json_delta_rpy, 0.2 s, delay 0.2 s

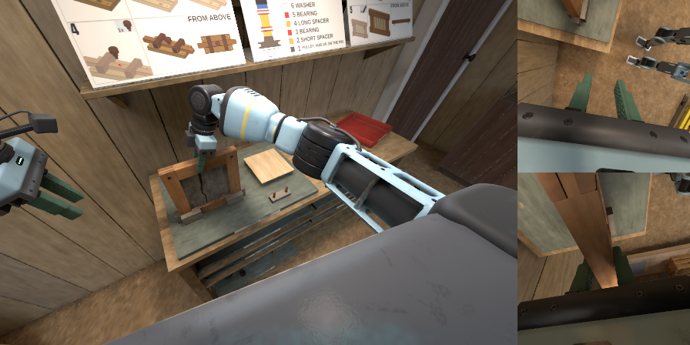R 575 2 253, -5 33 -94, -99 -16 0, 28. L 415 229 365, 5 -23 -97, -98 -19 0, 34. Base. Head -20 45. Camera 97 -28 659, 67 -24 -71, -34 -94 0

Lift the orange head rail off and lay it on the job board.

{"right": {"position": {"x": -5.5, "y": -0.6, "z": 29.7}, "grip": 0.00}}
